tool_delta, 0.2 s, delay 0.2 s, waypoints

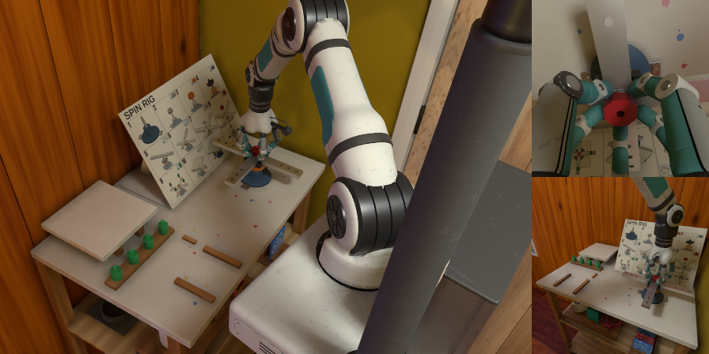R 29 852 1123, 0 100 0, -100 0 3, 36, tips 0 -26 146, 25 -8 146, 15 21 147, -15 21 147, -25 -8 147. Base. Camera 952, 4 65 76, 100 -7 0

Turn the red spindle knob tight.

R500500499500500501479t500512496i485505494m490487493r510487493l516505493 B500500500
